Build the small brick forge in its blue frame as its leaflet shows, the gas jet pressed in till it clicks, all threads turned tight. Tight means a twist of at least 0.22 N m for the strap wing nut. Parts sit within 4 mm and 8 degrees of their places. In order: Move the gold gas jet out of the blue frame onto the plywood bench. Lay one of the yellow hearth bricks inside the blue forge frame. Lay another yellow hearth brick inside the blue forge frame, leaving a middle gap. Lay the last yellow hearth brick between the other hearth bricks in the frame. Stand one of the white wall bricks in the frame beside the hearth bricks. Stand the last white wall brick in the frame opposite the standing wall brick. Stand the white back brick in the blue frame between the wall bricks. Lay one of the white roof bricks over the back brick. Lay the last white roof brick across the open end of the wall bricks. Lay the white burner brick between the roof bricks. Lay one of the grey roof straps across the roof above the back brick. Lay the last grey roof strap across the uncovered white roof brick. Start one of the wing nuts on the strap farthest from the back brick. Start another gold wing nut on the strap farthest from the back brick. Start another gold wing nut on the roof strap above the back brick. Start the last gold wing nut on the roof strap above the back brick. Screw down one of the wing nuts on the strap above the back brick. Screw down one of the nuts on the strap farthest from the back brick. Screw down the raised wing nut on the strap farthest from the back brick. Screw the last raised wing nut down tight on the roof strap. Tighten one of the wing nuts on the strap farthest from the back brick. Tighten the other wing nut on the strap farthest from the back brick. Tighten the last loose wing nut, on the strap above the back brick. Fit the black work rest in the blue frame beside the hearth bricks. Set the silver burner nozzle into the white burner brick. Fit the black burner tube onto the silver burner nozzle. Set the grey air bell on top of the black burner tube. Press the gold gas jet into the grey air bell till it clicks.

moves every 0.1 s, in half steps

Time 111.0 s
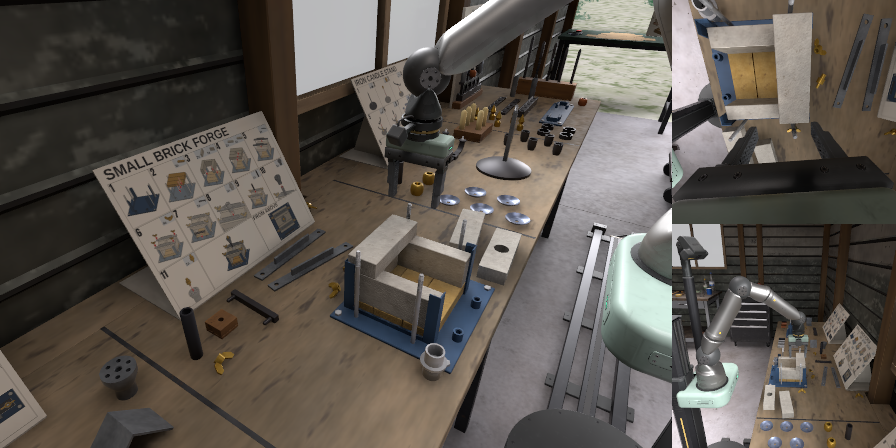C531 R535595427500600501414500551075e612490421

R576528566500494500500
R575528565499494498500
R575528565499494498500
R575528565498494501500
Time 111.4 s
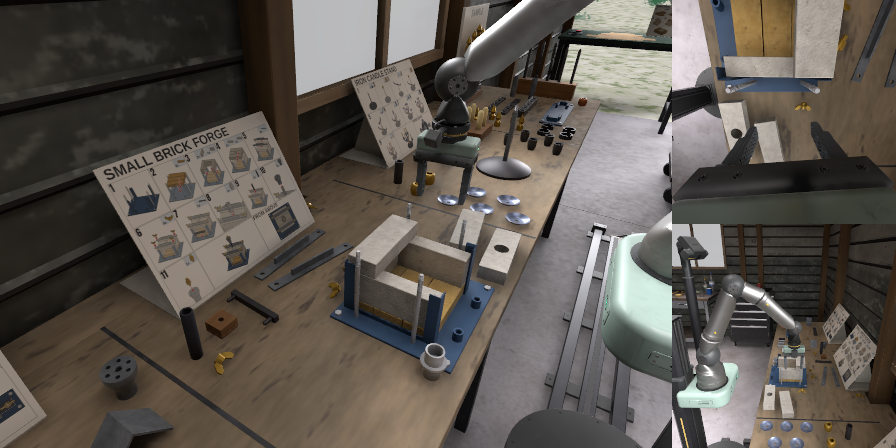C531 R554602443500600500412500547075e620487424

R576528566498494501500
R575530565500494500500
R572538562500494500500
R567548558500494500500
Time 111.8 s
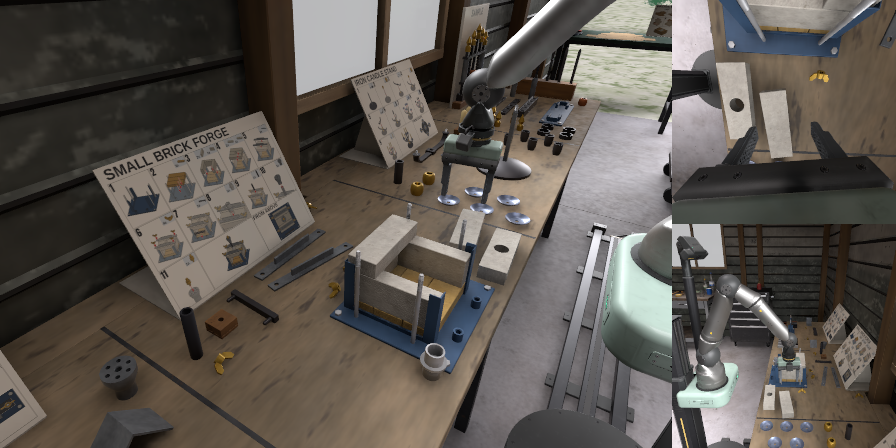C531 R570610457499600500409500542075e627486429

R555552548500496500500
R533548529
R516538512502498499500
R505526503
